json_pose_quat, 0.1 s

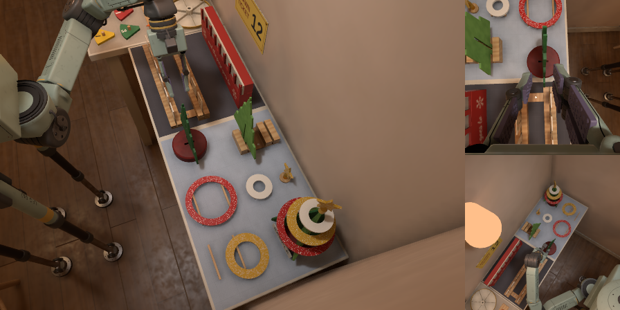R 602 -37 220, -1 -46 -89, -100 1 0, 30. Base. Camera 533 -575 859, 19 41 -89, 94 -34 4
{"arm": {"position": [0.602, -0.037, 0.220], "rotation": [0.169, 0.683, -0.691, 0.165], "gripper": 0.030}, "base": [0.000, 0.000, 0.000]}

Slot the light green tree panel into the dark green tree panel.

{"arm": {"position": [0.634, -0.026, 0.218], "rotation": [0.164, 0.684, -0.692, 0.159]}}
